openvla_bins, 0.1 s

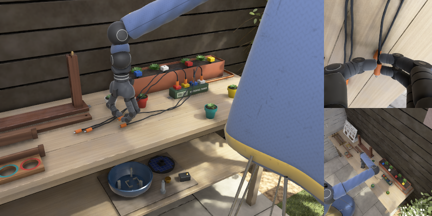R -166 45 1276, -3 88 47, 86 26 -43, 4, tips 0 -14 156, 15 11 158, -15 15 160. Base. Camera 687, 2 -88 -47

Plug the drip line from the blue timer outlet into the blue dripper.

129 120 127 128 134 131 0 128 128 128 128 128 128 128 128 128 128 128 128
